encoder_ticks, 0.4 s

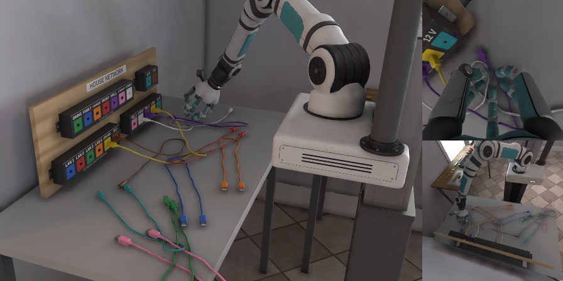R joints 48 60 82 65 27 78, 611 -456 40, 57 -2 -82, -82 3 -57, 30, tips 0 -23 146, 22 -7 147, 13 19 146, -13 18 147, -21 -7 146. Torso joints 731. Base. Camera -9 1155 707, 29 -86 -41, -94 -33 3
2593,2731,2977,2782,2357,2938,30,0,-23,146,22,-7,147,13,19,146,-13,18,147,-21,-7,146,731,0,0,2048

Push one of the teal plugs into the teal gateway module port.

2589,2759,2954,2796,2352,2927,30,0,-23,146,22,-8,147,13,18,146,-14,18,146,-22,-7,146,731,0,0,2048
